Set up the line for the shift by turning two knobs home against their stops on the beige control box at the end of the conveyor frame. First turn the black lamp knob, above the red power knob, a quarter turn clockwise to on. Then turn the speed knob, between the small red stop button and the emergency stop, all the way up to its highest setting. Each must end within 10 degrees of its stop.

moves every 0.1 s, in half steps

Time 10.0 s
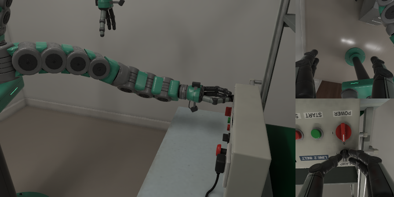C526 R579603461595500469531500595013t500486646i512516646m488516646e458574469 L460555535500600500485500401126t500575645i512426647m488426647e398471533

Rt500505500i500496500m500496500
Rt500503500i500496500m500496500
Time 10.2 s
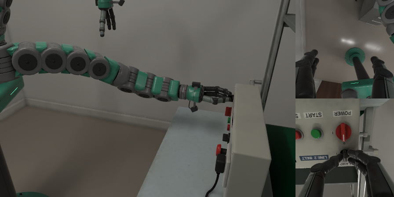C526 R579603461595500469531500595009t500488646i512514646m488514646e458573469 L460555535500600500485500401126t500575645i512426647m488426647e398471533

Rt500500499i500496500m500496500
Rt500499499i500496500m500496500
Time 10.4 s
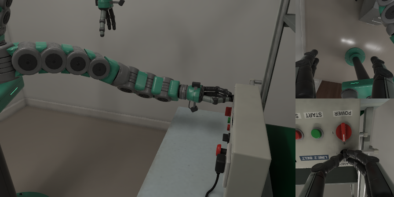C526 R579603461595500469531500595006t500489646i512512646m488512646e458573469 L460555535500600500485500401126t500575645i512426647m488426647e398471533

R500500500504500499500i500496500m500496500
R500500500517500494500i500495500m500495500
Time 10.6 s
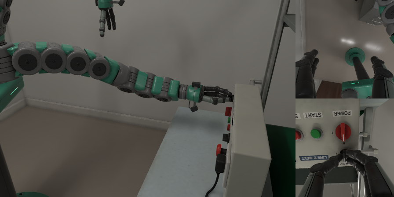C526 R579603461595500469531499595006t500487645i512511647m488511647e458573469 L460555535500600500485500401126t500575645i512426647m488426647e398471533

R502500499534500488500t500506498i500497499m500497499e501510489
R501500497557500480500t500517492i500490495m500489494e500514481
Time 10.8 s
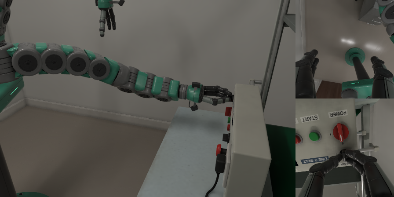C526 R579603461595500469531487594005t500487645i512509647m488510647e458574468 L460555535500600500485500401126t500575645i512426647m488426647e398471533

R499500498572500477500t500525486i500484491m500481490e498518477
R500500500580500474500t500526484i500482490m500478488
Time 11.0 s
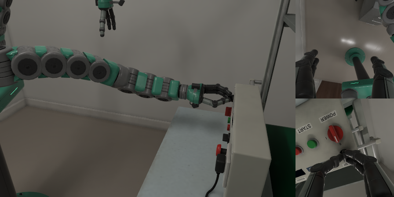C526 R579603461595500468529460587003t500489645i512508646m488510646e458576466 L460555535500600500485500401126t500575645i512426647m488426647e398471533

R500502500581500472500t500526485
R500502500581500472500
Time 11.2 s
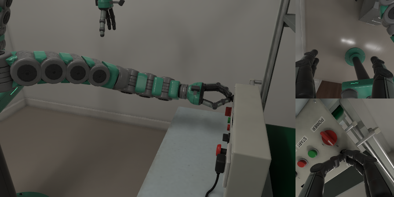C526 R579603461595500468524433570002t500490644i512508645m488510646e457579463 L460555535500600500485500401126t500575645i512426647m488426647e398471533

R498500501579498473500t500525486m500479490e493542473
R498500501577498473500e493530481
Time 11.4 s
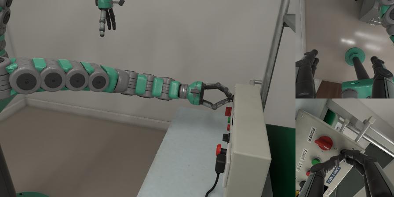C526 R579603461595501468516413547002t500490644i512508645m488510646e457583460 L460555535500600500485500401126t500575645i512426647m488426647e398471533

R498500501572500475500e498512494
R498500501560500479500e501498502
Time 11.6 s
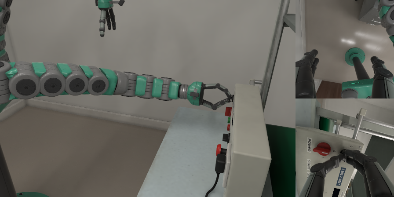C526 R579603461595501468508403522002t500490644i512508645m488510646e456584460 L460555535500600500485500401126t500575645i512426647m488426647e398471533

R498500501545500482500e500502500
R498500501532500489500e500502500
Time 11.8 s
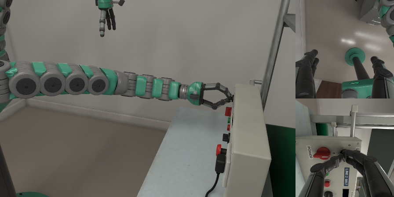C526 R579603461595500468502400504002t500490644i512508646m488510646e456585460 L460555535500600500485500401126t500575645i512426647m488426647e398471533

R498500501523500492500e500496500
R498500501513500495500e501494502
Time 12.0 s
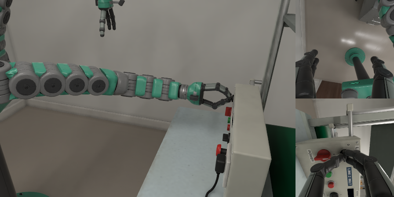C526 R579603461595500468499400495002t500490644i512509646m488510646e456584460 L460555535500600500485500401126t500575645i512426647m488426647e398471533

hold
hold
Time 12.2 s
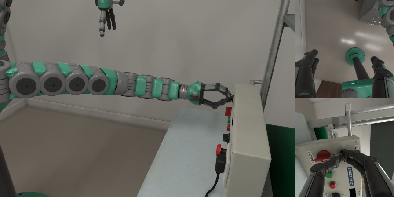C526 R579603461595500468498400493002t500490644i512508645m488510646e457584460 L460555535500600500485500401126t500575645i512426647m488426647e398471533

Rt500519490i500486493m500483492
R494500502t500507497i500495498m500494498
R482500504t500499500i500501500m500501500
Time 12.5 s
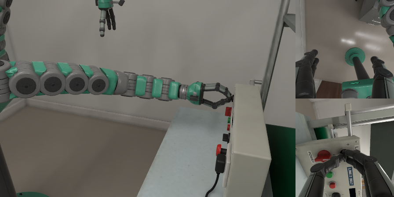C526 R579603461595500468498400493003t500490645i512509646m488510646e456584460 L460555535500600500485500401126t500575645i512426647m488426647e398471533

R470502504t500499500i500501500m500501500
R454508490498500501500t500499499i500502499m500502499
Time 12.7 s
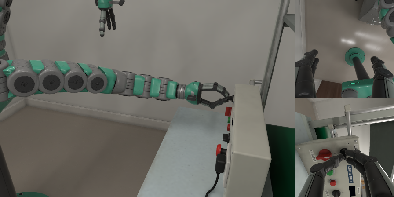C526 R576603462595500469498400493004t500489645i512509646m488511646e454582459 L460555535500600500485500401126t500575645i512426647m488426647e398471533

R447516468t500495500i500506500m500506500
R446526442496500501500t500492501i500509501m500508501
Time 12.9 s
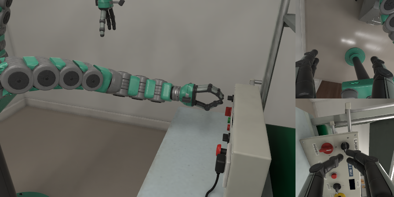C526 R570604459595500469498400493007t500488644i512511645m488512646e451579456 L460555535500600500485500401126t500575645i512426647m488426647e398471533

R451530420494500502500
R457536405493502505500t500495501i500505501m500504500e477472457
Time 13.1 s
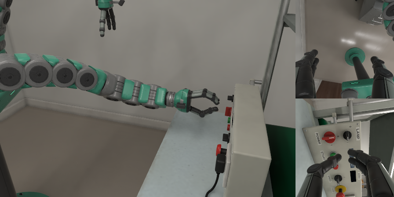C526 R564608451595499469498400495017t500482645i512516646m488517647e447577450 L460555535500600500485500401126t500575645i512426647m488426647e398471534

R464534402493502505500e487464475
R472532400492502503500e497470480
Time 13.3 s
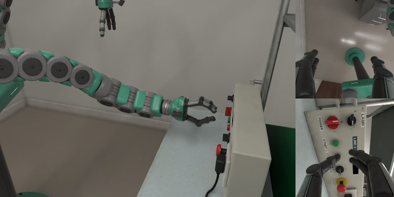C526 R560611441595500470499400497020t500481646i512518646m488519647e445573447 L459555535500600500485500401126t500575645i512426647m488426647e398471534

R480532399494502502500i500501500e502488463
R496526415497502503500e506504451 L500500500
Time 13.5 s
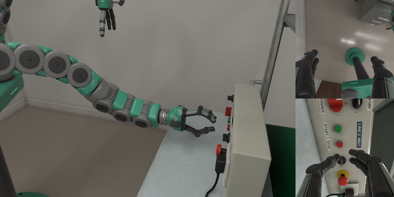C526 R558614430595499470499400500021t500480646i512518646m488519646e446572443 L460555535500600500485500401126t500575645i512426647m488426647e398471533

R513520432
R522512454
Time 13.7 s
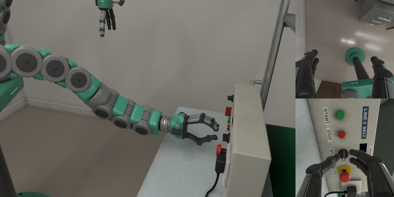C526 R559617422595500469500400500021t500480646i512519646m488519646e447574437 L460555535500600500485500401126t500575645i512426647m488426647e398471533

R528506476 L500500500
R525500487
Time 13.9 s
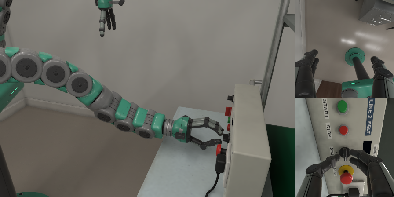C526 R562617419595500469500400500022t500480646i512519646m488519646e449576434 L459555535500600500485500401126t500575645i512426647m488426647e398471533

R516498492
hold
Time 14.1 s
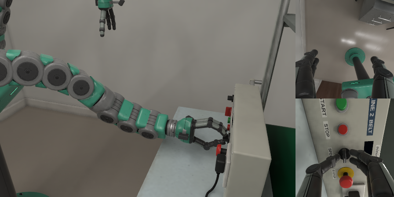C526 R564617419595500469500400500022t500480646i512519646m488519646e450576433 L460555535500600500485500401126t500575645i512426647m488426647e398471533

R501502497
hold
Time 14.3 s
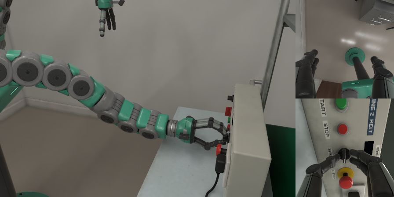C526 R565617418595500469500400500022t500480646i512519646m488519646e450576433 L460555535500600500485500401126t500575645i512426647m488426647e398471533

hold
Rt500503500i500498500m500498500
Rt500505500i500495500m500496500
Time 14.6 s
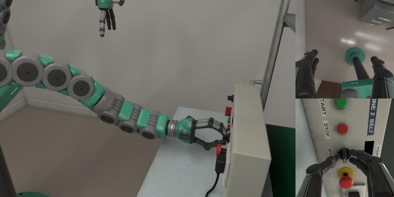C526 R565617418595500469500400500020t500481646i512518646m488518646e450576432 L460555535500600500485500401126t500575645i512426647m488426647e398471533

Rt500505500m500496500
Rt500505500i500495500m500496500
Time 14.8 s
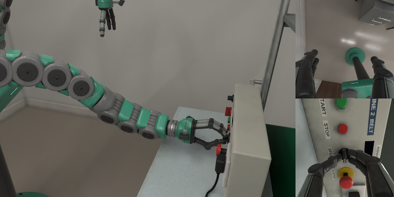C526 R565617418595500469500400500013t500485646i512515646m488516646e450576432 L460555535500600500485500401126t500575645i512426647m488426647e398471533

Rt500505500i500495500m500495500
Rt500505500i500495500
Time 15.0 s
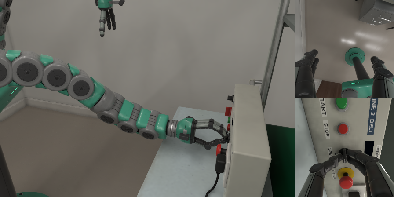C526 R565617418595500469500400500008t500487646i512512647m488513646e450576432 L460555535500600500485500401126t500575645i512426647m488426647e398471533

Rt500505500i500495500m500495500
Rt500500499i500495500m500495500
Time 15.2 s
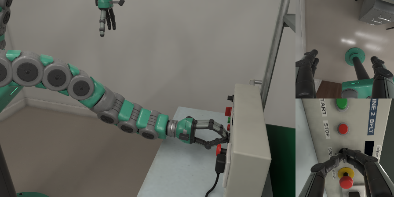C526 R564617418595500469500400500005t500488646i512511647m488511647e450576432 L460555535500600500485500401126t500575645i512426647m488426647e398471533

Rt500500499i500500499m500495500
Rt500508497i500495498m500496498
Rt500519492i500488495m500490495
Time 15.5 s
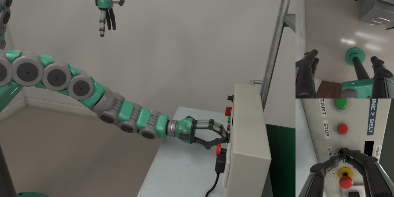C526 R565617418595500469500400500004t500489646i512510647m488510647e450576432 L460555535500600500485500401126t500575645i512426647m488426647e398471533

Rt500528485i500480490m500482490
R500500500504500499500t500528483i500478489m500480489
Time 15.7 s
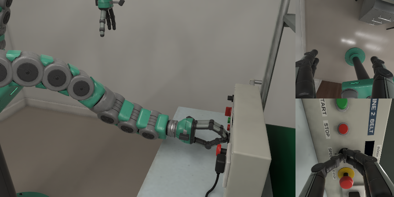C526 R565617418595500469500400500002t500491645i512510646m488510646e450576432 L460555535500600500485500401126t500575645i512426647m488426647e398471533

R500500500517500494500
R498500501534500488500t500527484
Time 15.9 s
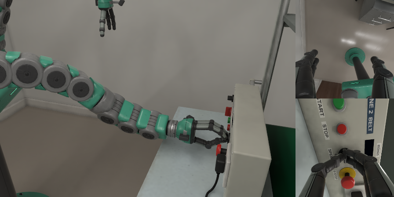C526 R565617418595500469497400492002t500491645i512509646m488510646e450577432 L460555535500600500485500401126t500575645i512426647m488426647e398471533

R498498501555500481500
R499498503574500475500m500479489e491512486
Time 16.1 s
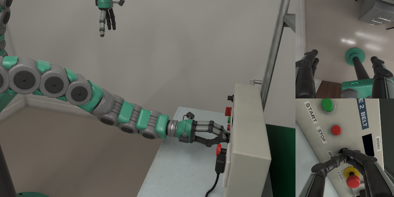C526 R565617418595500468490405469002t500491645i512509646m488510646e449579430 L460555535500600500485500401126t500575645i512426647m488426647e398471533

R498498501581500472500e495506491
R499498503581498472500e497500497
